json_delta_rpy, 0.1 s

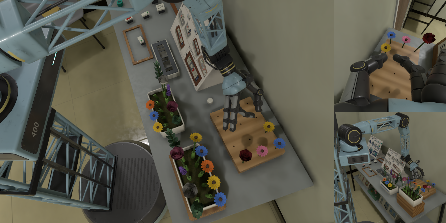R 742 173 167, 51 -63 -59, -76 -65 4, 13, tips 0 -19 175, 30 124 157, 0 17 178, -30 122 159. Camera 568 -251 1094, -16 42 -90, 99 4 -16

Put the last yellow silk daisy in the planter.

{"arm": {"position": {"x": 7.3, "y": -1.8, "z": -5.4}}}
